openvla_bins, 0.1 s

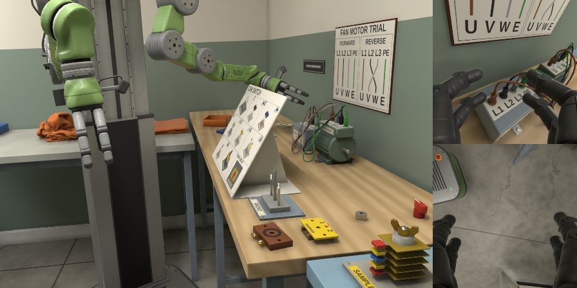R -243 18 739, 13 97 20, 37 14 -92, 126, tips 18 -74 147, 18 74 147, -18 74 147, -18 -74 147. L 345 -189 1501, 77 45 -44, -50 1 -86, 57, tips 19 36 146, 18 -38 147, -18 -34 146, -18 34 146. Base. Camera 381, -4 -97 -24

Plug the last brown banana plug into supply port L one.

128 128 128 128 128 128 255 128 128 128 128 128 128 128 128 128 128 128 128 129 123 131 132 132 147 120 128 128 128 128 128 128 128 128 128 128 128 128 128 128 128
